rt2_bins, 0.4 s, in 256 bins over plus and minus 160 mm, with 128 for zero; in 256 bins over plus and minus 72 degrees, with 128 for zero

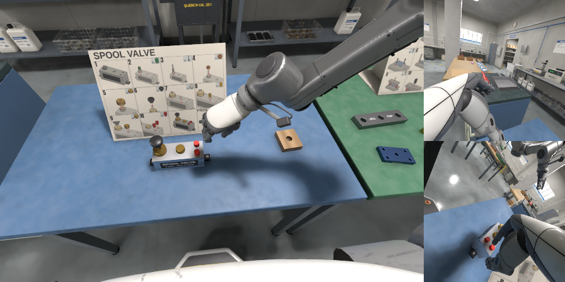R 461 -55 134, 25 9 -96, -28 96 1, 17, tips 15 28 134, 17 74 135, 7 47 80, -11 43 71. L 413 514 330, 75 7 -66, -7 -98 -18, 104, tips 9 10 133, 25 -112 135, 6 -113 135, -11 -113 131. Base. Head -6 54. Camera 127 -6 580, 58 -6 -81, -10 -100 0

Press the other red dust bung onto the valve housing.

0 120 185 110 128 131 132 211 128 128 128 128 128 128 128 128 128 128 128 128 128 128 128 128 128 128 0 128 128 128 128 128 128 128 128 128 128 128 128 128 128 128 128 128
